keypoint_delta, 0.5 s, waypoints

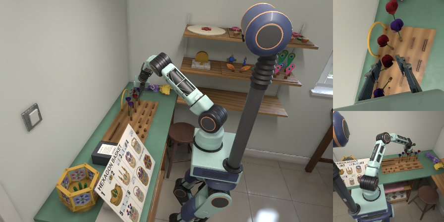R -185 807 1400, -32 90 31, 91 20 35, 52. Base. Camera 970, 3 55 83, 100 -6 0

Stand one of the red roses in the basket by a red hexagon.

R500501501517503507480495493
